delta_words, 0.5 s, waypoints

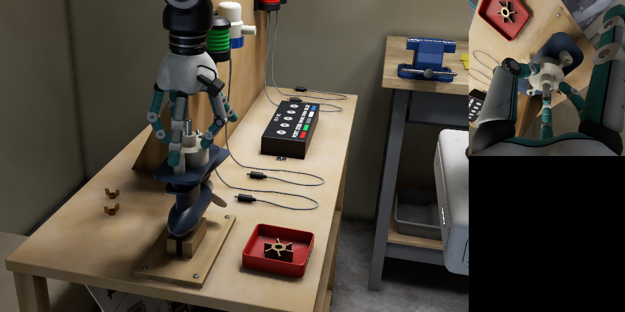R -71 387 913, -1 100 2, -90 -2 43, 47, tips 0 -32 147, 107 -35 134, 18 25 146, -19 26 146, -103 -34 137. Base. Camera 606, 1 42 91, 100 -2 0

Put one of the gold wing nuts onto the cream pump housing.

R left 1 up 40 cw 1 open 3t500499500i505499495m501501500r499501500l490497492 B500500500
